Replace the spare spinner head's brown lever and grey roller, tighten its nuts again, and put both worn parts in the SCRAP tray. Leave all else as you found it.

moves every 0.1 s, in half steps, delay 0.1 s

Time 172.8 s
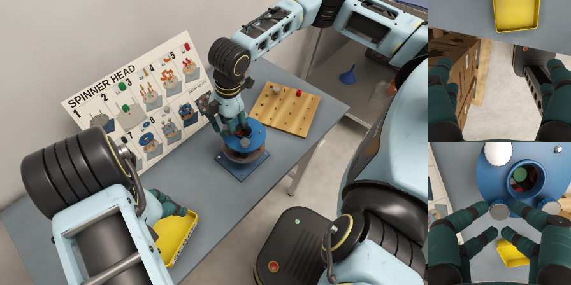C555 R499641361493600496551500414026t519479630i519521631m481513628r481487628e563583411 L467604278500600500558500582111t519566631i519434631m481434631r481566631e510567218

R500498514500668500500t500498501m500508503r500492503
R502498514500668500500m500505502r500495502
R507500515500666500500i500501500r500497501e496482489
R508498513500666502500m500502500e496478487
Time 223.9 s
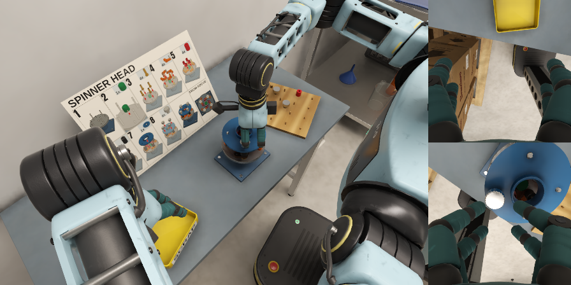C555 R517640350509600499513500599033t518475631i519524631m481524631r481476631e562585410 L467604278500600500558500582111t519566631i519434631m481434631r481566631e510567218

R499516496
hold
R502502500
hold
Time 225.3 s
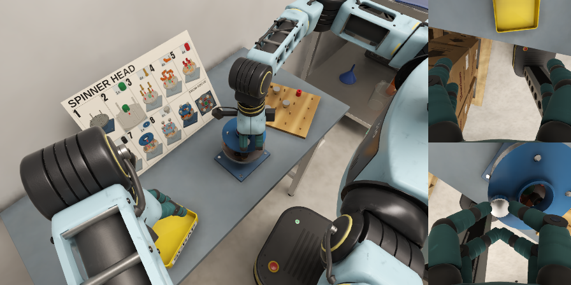C555 R517643350508600500501500600016t520484629i519517630m481504625r481496625e561587409 L467604278500600500558500582111t519566631i519434631m481434631r481566631e510567218

R492498522500342500500
R487498520500336500500
R483498517500334500500
R480496514500334500500
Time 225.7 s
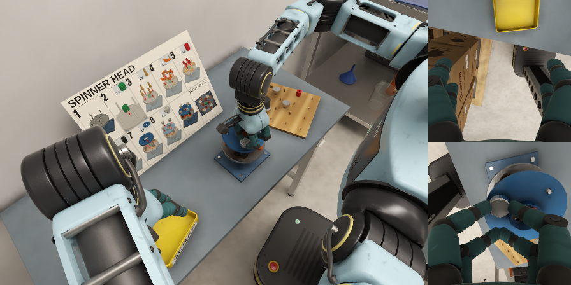C555 R516642354506600506428500569016t520484629i519517630m481504625r481496625e561587409 L467604278500600500558500582111t519566631i519434631m481434631r481566631e510567218

R477498508500334500500e500500500
R476498502500334500500
R477498496500334500500
R478496492500332500500
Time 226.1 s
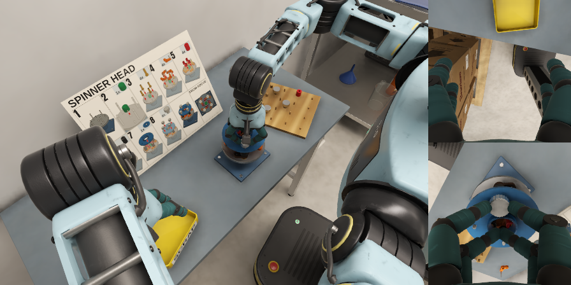C555 R512642355499600508401500487016t520484629i519516630m481504625r481496625e561587409 L467604278500600500558500582111t519566631i519434631m481434631r481566631e510567218

R481496485500332500500e498508498
R485498482500332500500e498508498
R490498477500334500500e498506498
R494496477500334500500e498508498
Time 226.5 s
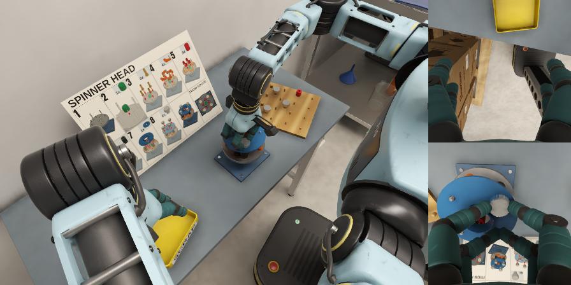C555 R508642353493600504448500414016t520484629i519517630m481504625r481496625e561589409 L467604278500600500558500582111t519566631i519434631m481434631r481566631e510567218

R500496476500334500500e498510498
R506498475500334500500e498512498
R510498476500334500500t498538473i501448445m500461458e498512498
R517496479500334500500e500510500
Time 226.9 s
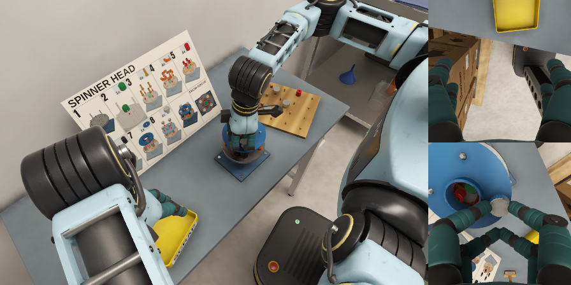C555 R508642349492600497534500406016t520484629i519517630m481504625r481496625e561591409 L467604278500600500558500582111t519566631i519434631m481434631r481566631e510567218

R519496482500332500500e497508496
R522496486500332502500e500510500
R525496492500332502500e498512498
R526496498500334502500e498512498
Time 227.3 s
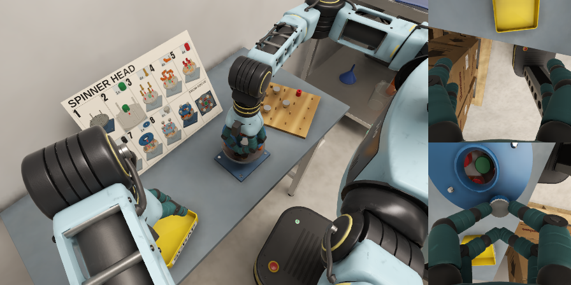C555 R511642346498600492594500467016t517484629i519517630m481504625r481496625e561592409 L467604278500600500558500582111t519566631i519434631m481434631r481566631e510567218

R525496502500342500500e497506496
R519498503500382500500
R513498502500430500500
hold
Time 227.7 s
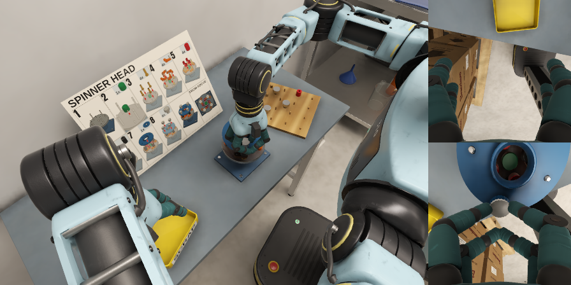C555 R514642346504600492590499543016t517484629i519517630m481504625r481496625e561593409 L467604278500600500558500582111t519566631i519434631m481434631r481566631e510567218

R504498499500490502500
hold
hold
Rt501531482i501454462m500467471r500533471
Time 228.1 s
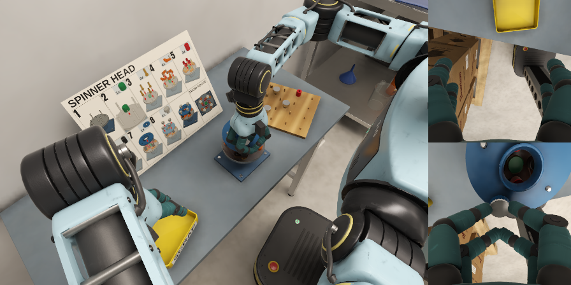C555 R514642347504600493587500550016t517484629i519517630m481504625r481496625e561593409 L467604278500600500558500582111t519566631i519434631m481434631r481566631e510567218

R502496500500510500500t501511495i500480491m500487492r500513492
R496496501500552500500t500499500i500501500m500501500r500499500
R489494504500602500500t500497500i500503500m500503500r500497500
R485494507500640502500e508490509
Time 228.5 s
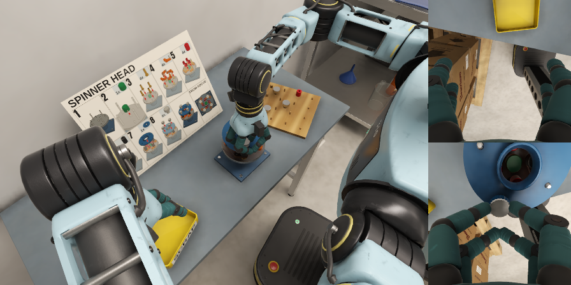C555 R514642346503600492595499532021t517482629i519519631m481507626r481493626e561593409 L467604278500600500558500582111t519566631i519434631m481434631r481566631e510567218

R486494511500658502500t500499500e508486509
R488496512500664500500e505484505
R490496510500666500500e505488505
R492498510500666500500t500500501i500501500m500508503r500492503e502486502
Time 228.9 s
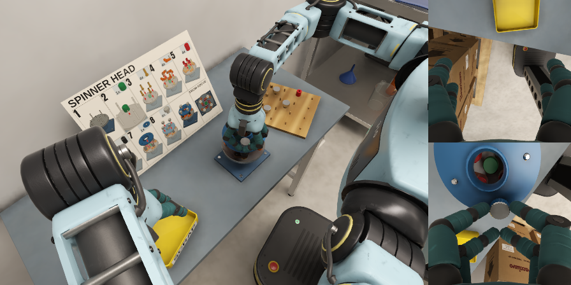C555 R511641348496600493586500449023t517481629i519520630m481508625r481492625e562591411 L467604278500600500558500582111t519566631i519434631m481434631r481566631e510567218

R494500511500666500500t501499501i500502500m500511504r500489504e500486498
R496498513500668500500t501498502i500502501m500512505r500488505e497484494
R500498514500668500500t501498501m500509503r500491503e497484494
R502498514500668500500t500498501i500501501m500506502
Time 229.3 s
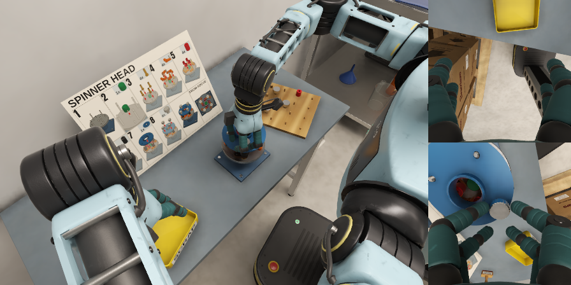C555 R510641350492600498525500403026t518479630i519522631m481518629r481482629e562589410 L467604278500600500558500582111t519566631i519434631m481434631r481566631e510567218

R504500513500666500500r500497501
R508500513500666502500m500502501r500498501
R512500510500666502500e494490491
R514498510500668502500e494490491
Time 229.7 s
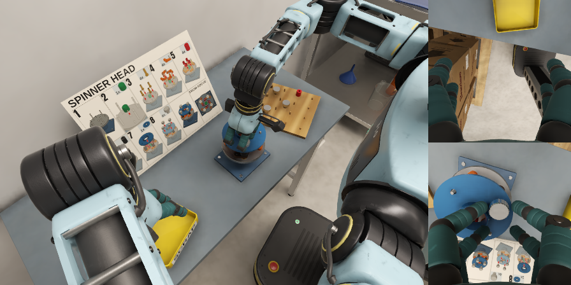C555 R510641352494600505440500420028t518478631i519522631m481522631r481478631e561588409 L467604278500600500558500582111t519566631i519434631m481434631r481566631e510567218

R516498507500668500500e494490491
R515498505500668500500e495496493
R514498502500666500500e495496493
R516500497500666500500e497498496
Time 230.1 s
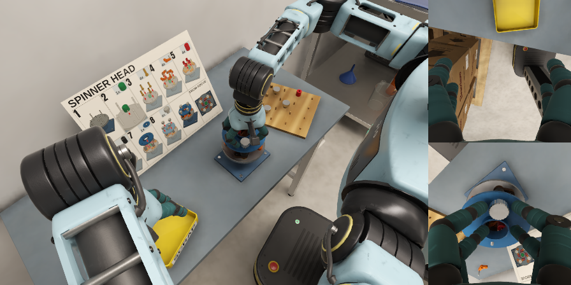C555 R512641353501600508400500508028t518478631i519522631m481522631r481478631e560586408 L467604278500600500558500582111t519566631i519434631m481434631r481566631e510567218

R515500495500666500500e500494498
R519502495500668500500e502496502
R521502492500668500500e505496505
R522502488500668500500e508496509
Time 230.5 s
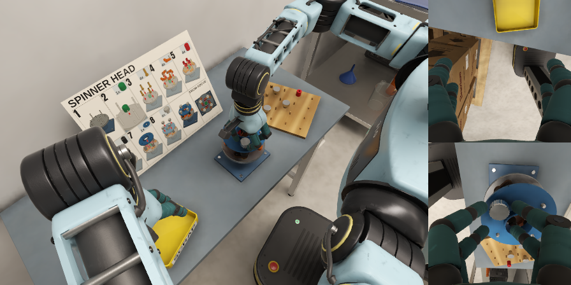C555 R515642352507600505444500583028t518478631i519522631m481522631r481478631e561585408 L467604278500600500558500582111t519566631i519434631m481434631r481566631e510567218

R518502485500658500500e505494505
R512502488500618500500
hold
hold
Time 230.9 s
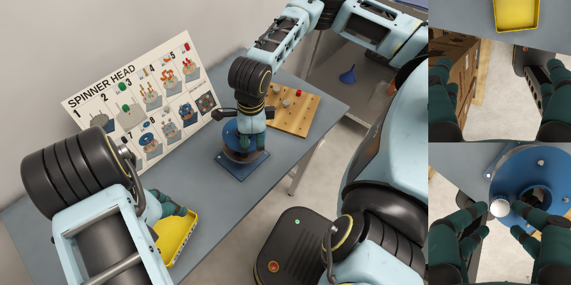C555 R517642350508600499510500599028t518478631i519522631m481522631r481478631e561585409 L467604278500600500558500582111t519566631i519434631m481434631r481566631e510567218

hold
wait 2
Rt500505500i500495500m500495500r500505500
R502498502500498500500
Ri500495500r500505500
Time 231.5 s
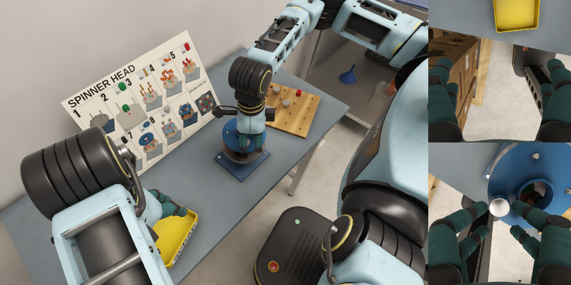C555 R517642350508600499514500599024t518480631i519521631m481521631r481479631e561585409 L467604278500600500558500582111t519566631i519434631m481434631r481566631e510567218

R502498502500488500500t500501500i500498500m500499500r500501500
R503500508500448500500t500518492i500473487m500475488r500526488
R501500516500400500500t500533480i500453465m500455466r500545466
R497500521500362502500t501540469i500447446m500451449r500549449
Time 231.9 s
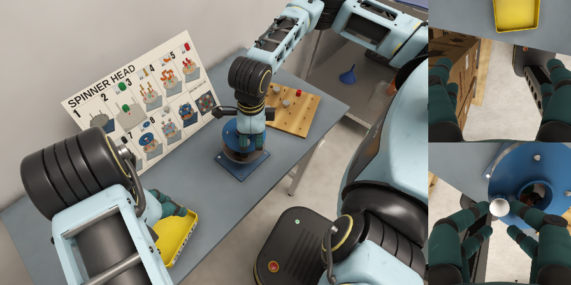C555 R517642350509600500501500600018t518483630i519518631m481508628r481492628e561585409 L467604278500600500558500582111t519566631i519434631m481434631r481566631e510567218

R494498521500342502500t501537474i500449452m500463463r500537463e500502500
R487498520500336500500t500537475i500449453m500464465r500536465
R483498517500334500500t499536476
R478498514500334500500
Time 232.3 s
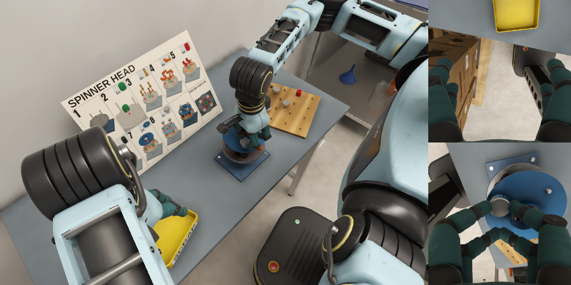C555 R516642354506600506427500569016t519484629i519517631m481505625r481496626e561586409 L467604278500600500558500582111t519566631i519434631m481434631r481566631e510567218

R477498508500334500500m500464466e500506502
R476498502500334500500e500500500
R477498498500334500500
R478498492500334500500i500450454r500536466
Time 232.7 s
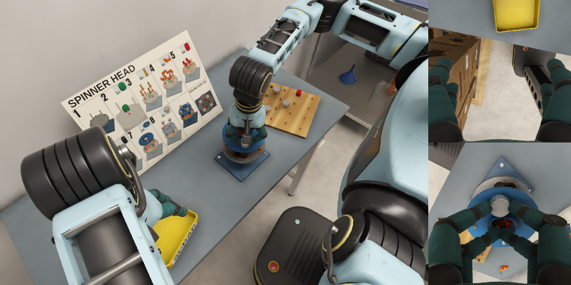C555 R512642355499600508401500487016t518484629i519517631m481505625r481496626e561587409 L467604278500600500558500582111t519566631i519434631m481434631r481566631e510567218

R480498487500334500500
R483498483500334500500e498508498
R488498478500334500500e498508498
R494498475500334500500t500535477i500450455m500464467e498508498
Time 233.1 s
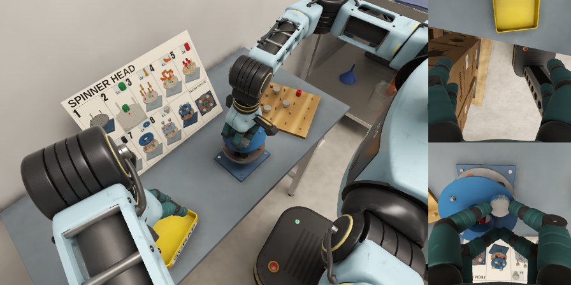C555 R509642353493600504448500415016t518484629i519517631m481505625r481496626e561588409 L467604278500600500558500582111t519566631i519434631m481434631r481566631e510567218

R500498474500332500500e498510498
R506498475500332500500e498512498
R510498476500332502500e498510498
R517498479500334502500
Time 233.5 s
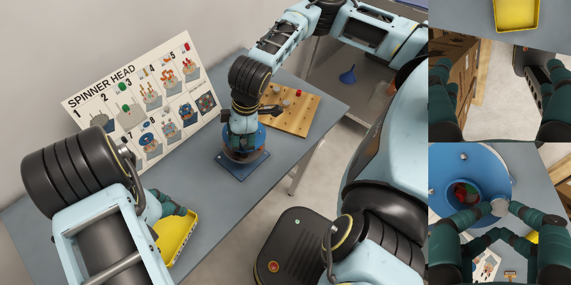C555 R508642349493600497534500406017t519484629i519517631m481505626r481496626e561590409 L467604278500600500558500582111t519566631i519434631m481434631r481566631e510567218

R519498482500334500500
R524498486500334500500
R525498492500334500500r500535467
R528496497498334500500e500506500
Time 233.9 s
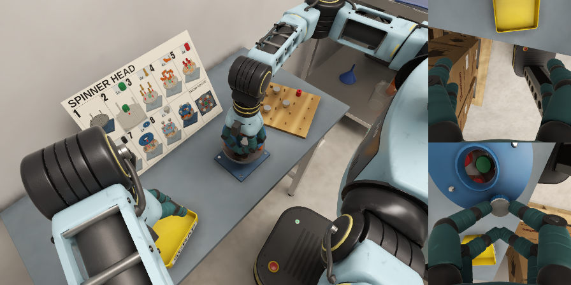C555 R511642346498600493594500467017t519484629i519517631m481505626r481496626e561592409 L467604278500600500558500582111t519566631i519434631m481434631r481566631e510567218

R527498503500340500500
R521498504500382502500t500534478m500465468
R513498504500430502500
hold
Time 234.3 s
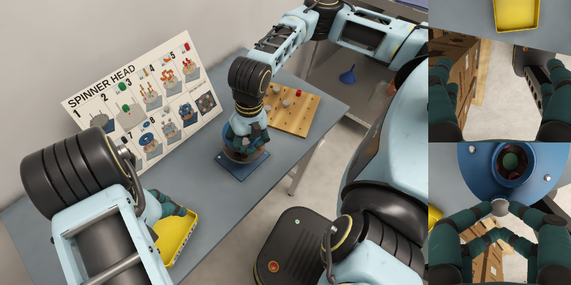C555 R514642346504600493590500543017t519484629i519517631m481505626r481496626e561593409 L467604278500600500558500582111t519566631i519434631m481434631r481566631e510567218

hold
hold
hold
Rt500528485i501457469m500471477r500529477
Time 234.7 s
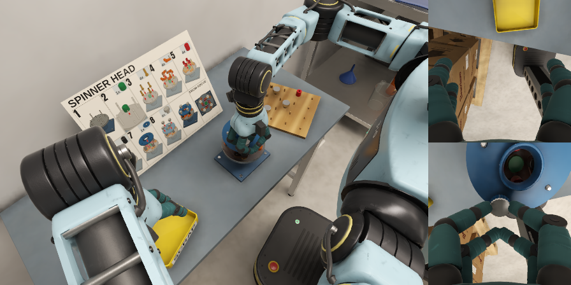C555 R514642346504600493587500550017t519484629i519517631m481505626r481496626e561593409 L467604278500600500558500582111t519566631i519434631m481434631r481566631e510567218

R502498500500510500500t500510496i500483493m500489494r500511494
R496496503500552500500t500499500i500501500m500501500r500499500
R489494506500600500500t500497500i500503500m500503500r500497500
R485494509500640502500t500497500i500504500m500503500r500497500e508488509
R486494511500658502500m500502500e508486509
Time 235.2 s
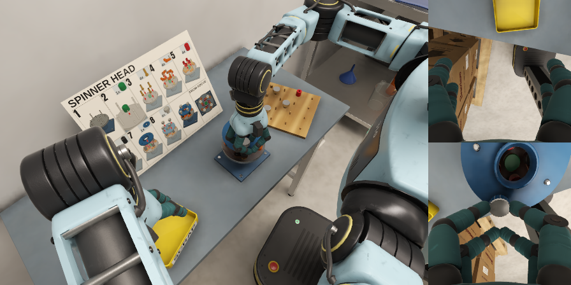C555 R513642347502600492598499522022t519481630i519520631m481507626r481493627e561593410 L467604278500600500558500582111t519566631i519434631m481434631r481566631e510567218

R488496510500664500500e505486505
R490496510498666500500m500508502r500492502e502486502
R492498510498666500500t500499501m500511504r500489504e502486502
R494500511500666500500t500498501m500511504r500489504e500484498
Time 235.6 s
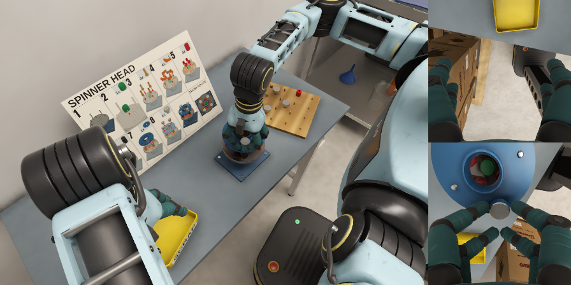C555 R511641348495600494580500440026t519480630i519522631m481511627r481489627e562590411 L467604278500600500558500582111t519566631i519434631m481434631r481566631e510567218

R496500513500668500500m500508503r500492503e497484494
R498498514500668500500m500505501r500495501e494484491
R502498514500668500500m500503501e494486491
R504498513500666500500r500498500e494488491
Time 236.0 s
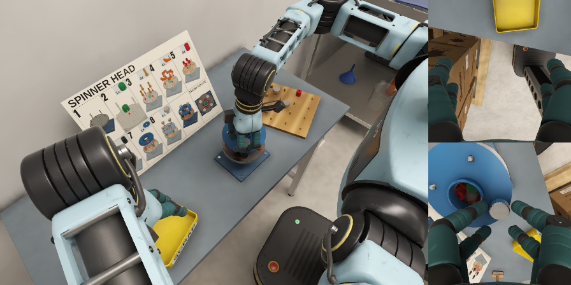C555 R510641350492600500503500400028t519478631i519522631m481521630r481479631e562588410 L467604278500600500558500582111t519566631i519434631m481434631r481566631e510567218

R508500513500666500500e494488491
R512500510500666500500m500501500
R514498510500668500500
R516498507500668500500
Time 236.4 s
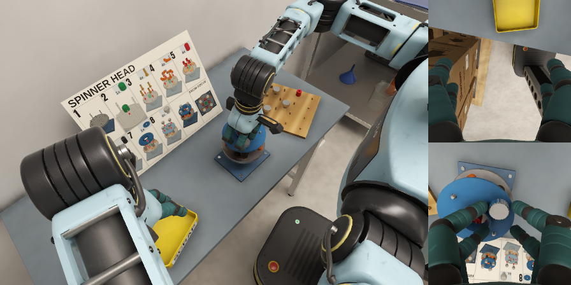C555 R511641352495600506424500435028t519478631i519522631m481522631r481478631e561586409 L467604278500600500558500582111t519566631i519434631m481434631r481566631e510567218

R515498505500668500500e495496493
R516500501500666500500e497492494
R516500497500666500500e497490494
R517500495502666500500
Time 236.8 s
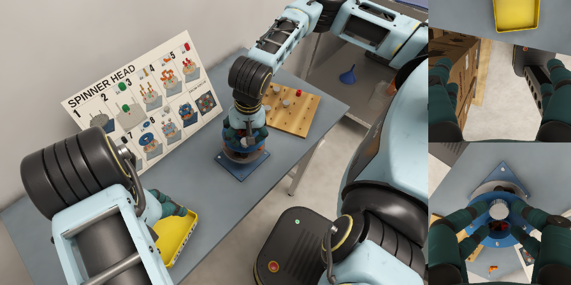C555 R513641353502600508402500519028t519478631i519522631m481522631r481478631e560585408 L467604278500600500558500582111t519566631i519434631m481434631r481566631e510567218

R519500493502668500500
R521502492500668500500
R520504488500668500500e507492507
R518502487500658500500
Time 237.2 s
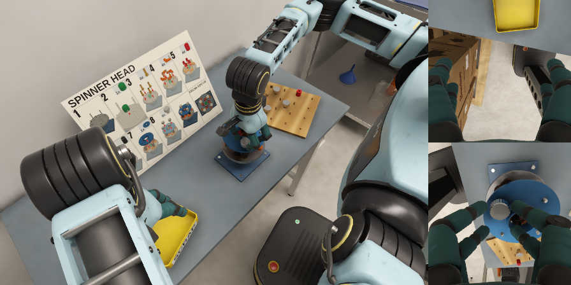C555 R515641352508600504453500588028t519478631i519522631m481522631r481478631e561585408 L467604278500600500558500582111t519566631i519434631m481434631r481566631e510567218

R512502488500616500500
R507500493500568500500
hold
R502498500500510500500
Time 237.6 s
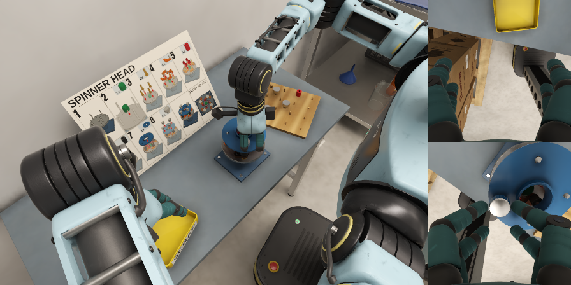C555 R517642350508600499512500599028t519478631i519522631m481522631r481478631e562584409 L467604278500600500558500582111t519566631i519434631m481434631r481566631e510567218

hold
hold
hold
R504500499t500504500i500495500m500496500r500504500
R504500501500498500500
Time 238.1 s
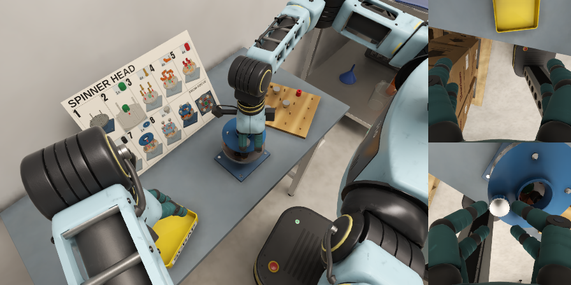C555 R517642350508600499515500599028t519478631i519522631m481522631r481478631e562583409 L467604278500600500558500582111t519566631i519434631m481434631r481566631e510567218

R504500501500496500500t500504500m500496500
R505500503500488500500t500504500i500501500m500496500r500504500
R503500508500446502500t500501500i500498499m500499500r500501500
R501500516500400502500t500518492i500472487m500474488r500525488
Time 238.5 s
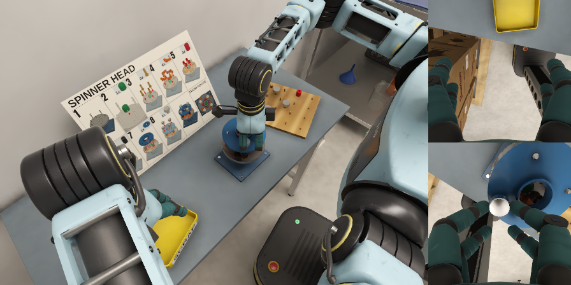C555 R517642350508600499511500599022t519481631i519520631m481518631r481483631e562584409 L467604278500600500558500582111t519566631i519434631m481434631r481566631e510567218

R497500521500362500500t500533480i500452464m500456466r500544467
R494500523500344500500t500541468i500446444m500451447r500549448e498510500
R489498520500336500500t500539471i500448448m500462460r500538460e498504498
R483498517500334500500t499538473i500448450m500462463r500538463e500500500
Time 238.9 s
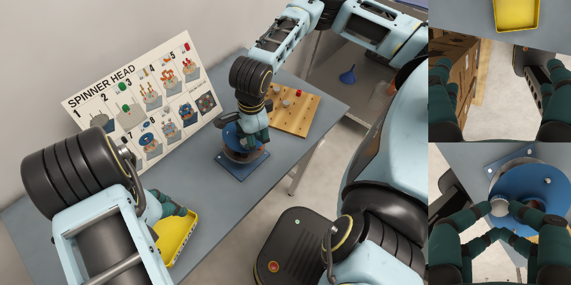C555 R516642353507600504445500583016t519484630i519517630m481504625r481496625e561585409 L467604278500600500558500582111t519566631i519434631m481434631r481566631e510567218

R480498514500334500500m500463463e500500500
R477498508500334500500t499537474r500537463
R476498504500334500500i500449451m500463463r500537464
R477498498500332500500t500537475i500449453m500463465r500537465
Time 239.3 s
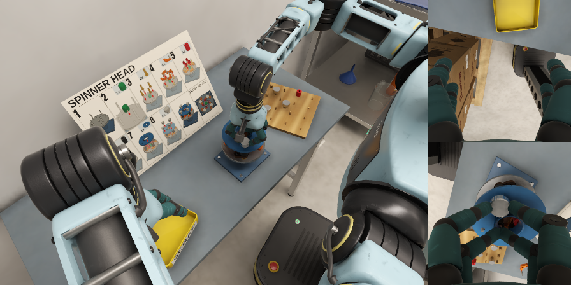C555 R513642355501600508400500509016t518484630i519517630m481505626r481496625e561586409 L467604278500600500558500582111t519566631i519434631m481434631r481566631e510567218

R478498492500332500500r500536465e498508498
R480498487500334500500t500536475e498506498
R485498482500334500500e498508498
R488498480500334500500t500536476i500450455m500464466r500535467e498508498
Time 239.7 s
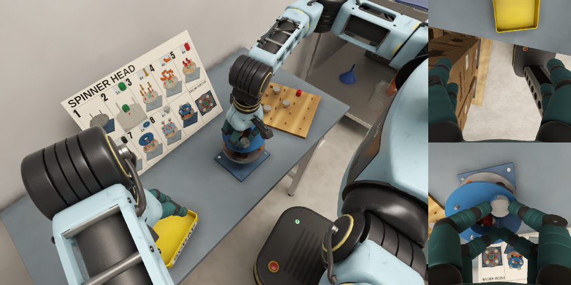C555 R509642354495600506430500428016t518484630i519517630m481505626r481496625e561587409 L467604278500600500558500582111t519566631i519434631m481434631r481566631e510567218

R494498477500334500500e498510498
R500498476500334502500e498510498
R504498475500334502500t500535477i500450456m500465467r500535468e498512498
R510498476500332502500e498512498
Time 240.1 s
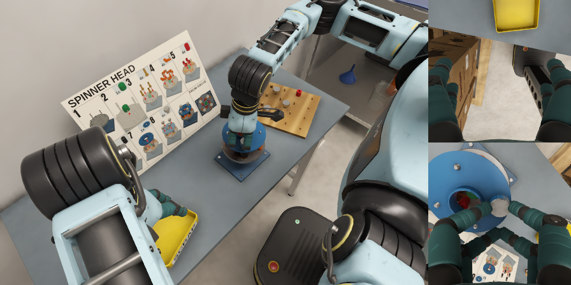C555 R508642351492600500501500400016t518484630i519517630m481505626r481496625e561588409 L467604278500600500558500582111t519566631i519434631m481434631r481566631e510567218

R515498479500332500500e498512498
R519498482500332500500
R524498486500332500500
R527498491500334500500
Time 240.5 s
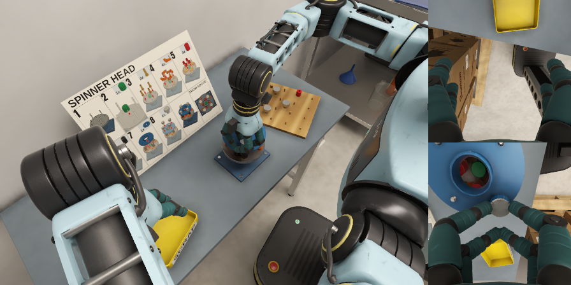C555 R510642347496600493585500447017t518484630i519517631m481505626r481496625e561591409 L467604278500600500558500582111t519566631i519434631m481434631r481566631e510567218

R528498497500334500500e498512498
R527498501500342500500e500506500
R521498503498382500500
R513498504498430500500
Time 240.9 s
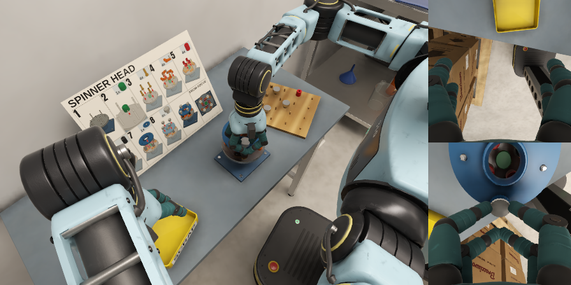C555 R513642346502600492598499521017t518484630i519517631m481505626r481496625e561593409 L467604278500600500558500582111t519566631i519434631m481434631r481566631e510567218

hold
R504498499500490502500
R504498499
hold
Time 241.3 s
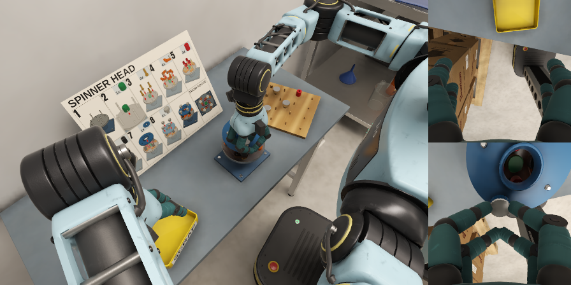C555 R514642346505600493587500550017t518484630i519517631m481505626r481496625e561593409 L467604278500600500558500582111t519566631i519434631m481434631r481566631e510567218

Rt500527485i500458471m500471478r500528478
R504498499500502500500t500510496i500483493m500489494r500511494
R502498500500510500500t500499500i500501500m500501500r500499500
R496496501500552500500t500497500i500503500m500503500r500497500
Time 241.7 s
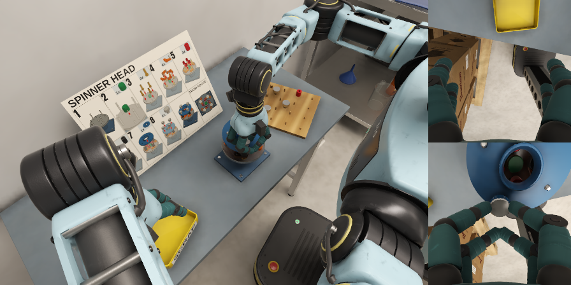C555 R514642346504600493587499549019t518483630i519518631m481506626r481494626e561593409 L467604278500600500558500582111t519566631i519434631m481434631r481566631e510567218

R489496504500600502500t500497500i500504500m500503500r500497500
R485494509500638502500e508490509
R486496511500658502500e508488509
R488496512498664500500m500506502r500494502e508486509
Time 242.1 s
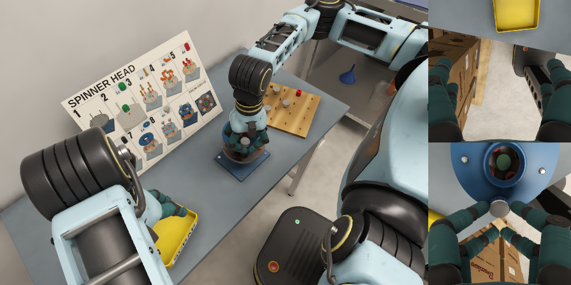C555 R512641347499600493600500491025t518480630i519522631m481509626r481492626e562592410 L467604278500600500558500582111t519566631i519434631m481434631r481566631e510567218

R490498510498666500500t500499500m500510503r500490503e502484502
R492498510498666500500t500498501m500511504r500489504e500484498
R494498511500668500500m500509503r500491503e497484494
R496498513500668500500m500506502r500494502e497486494
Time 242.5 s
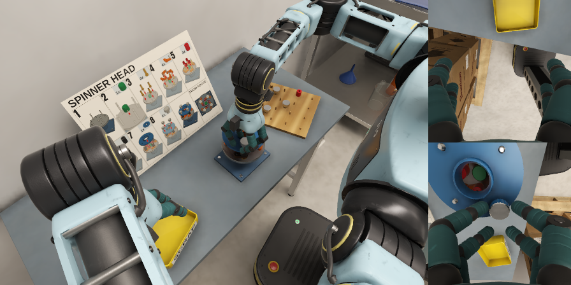C555 R510641349493600496556500417027t518478631i519522631m481518630r481482630e562589411 L467604278500600500558500582111t519566631i519434631m481434631r481566631e510567218

R498498514500668500500i500501500r500496501e494486491
R502500514500666500500e494486491
R506500513500666500500m500502500e494486491
R508500513500666500500e494488491
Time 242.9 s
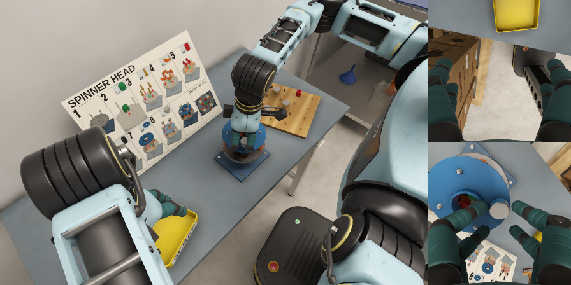C555 R510641351493600503470500405029t518478631i519523631m481522631r481478631e562587410 L467604278500600500558500582111t519566631i519434631m481434631r481566631e510567218

R512498512500668500500e494488491
R514498510500668500500e494490491
R516498507500668502500e497492494
R515500504500666502500e494492491
